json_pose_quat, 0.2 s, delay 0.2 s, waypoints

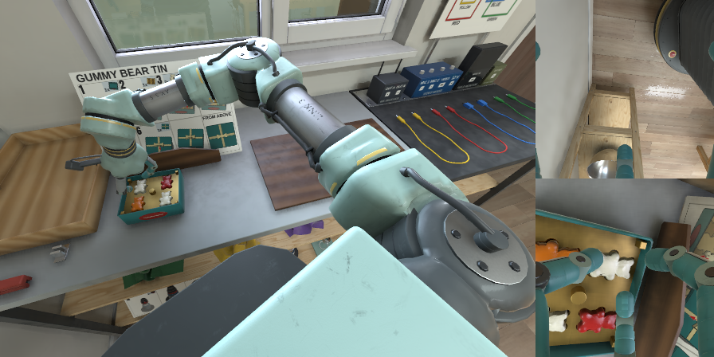R 606 24 78, 37 17 -91, 78 -60 20, 43, tips 0 -30 146, 25 14 146, -26 15 146. L 223 431 168, 0 0 -100, 30 -95 0, 142, tips 0 82 147, 71 -41 147, -71 -41 147. Base. Head -37 50. Camera 86 -44 524, 51 -39 -77, -61 -80 0
{"right": {"position": [0.606, 0.024, 0.078], "rotation": [0.008, 0.870, 0.448, 0.206], "gripper": 0.043, "thumb": [0.000, -0.030, 0.146], "index": [0.025, 0.014, 0.146], "middle": [-0.026, 0.015, 0.146]}, "left": {"position": [0.223, 0.431, 0.168], "rotation": [0.002, 0.989, 0.151, 0.000], "gripper": 0.142, "thumb": [0.000, 0.082, 0.147], "index": [0.071, -0.041, 0.147], "middle": [-0.071, -0.041, 0.147]}, "base": [0.000, 0.000, 0.000], "head": [-0.652, 0.875]}

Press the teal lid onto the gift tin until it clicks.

{"right": {"position": [0.576, -0.060, 0.092], "rotation": [-0.008, 0.913, 0.367, 0.180], "gripper": 0.036, "thumb": [0.000, -0.026, 0.146], "index": [0.022, 0.013, 0.146], "middle": [-0.022, 0.013, 0.146]}, "left": {"rotation": [0.001, 0.989, 0.147, -0.001]}, "head": [-0.639, 0.875]}
